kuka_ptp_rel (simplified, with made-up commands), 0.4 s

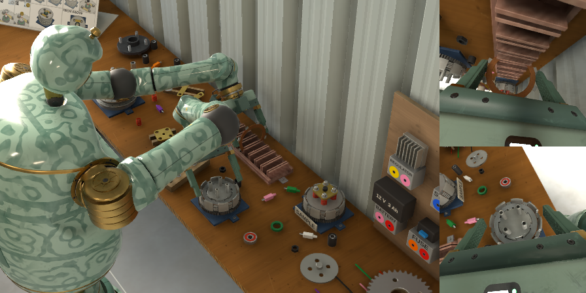R joints 104 -6 -122 80 -134 140 125, 431 -101 74, -11 -76 -64, -99 14 0, 110. L joints 71 10 -49 52 108 -92 -37, 625 22 60, 0 -64 -77, 100 0 1, 92. Torso joints 286. Base. Camera -287 -1234 1363, 41 64 -65, 82 -57 -4

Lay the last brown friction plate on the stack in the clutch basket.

R: PTP_REL {A1 2.30, A2 0.30, A3 0.40, A4 1.26, A5 0.94, A6 0.99, A7 -0.85}
L: PTP_REL {A1 1.09, A2 0.54, A3 0.00, A4 1.56, A5 1.02, A6 -1.46, A7 2.32}
L: GRIP(87.0)
